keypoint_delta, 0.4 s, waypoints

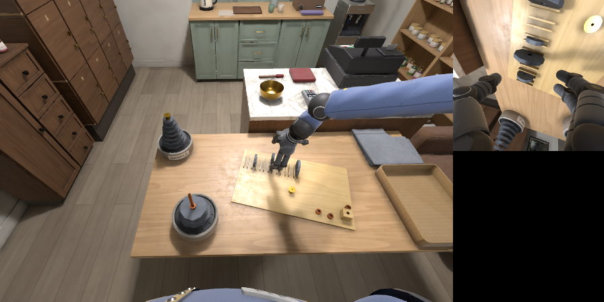R 224 757 616, -19 94 30, -7 29 -96, 107, tips 0 -65 177, 15 64 178, -15 64 178. Base. Head 0 50. Camera 1729, 0 77 64, 100 1 0

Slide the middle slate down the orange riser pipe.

R518580517502494509494502502t500500500i500500500m500500501 B500500500
